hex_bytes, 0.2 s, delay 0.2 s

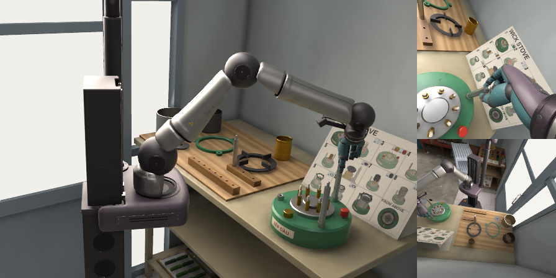R 457 581 1293, 0 100 0, 24 0 97, 6, tips 15 32 125, 15 62 126, 6 43 74, -10 41 66, -22 39 60. Base. Camera 776, 2 37 93, 100 -6 0

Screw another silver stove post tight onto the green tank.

8037F77FF7FD806CC2FFF8168CE7B28267537B58008007E78008007E680D8007E6800800800
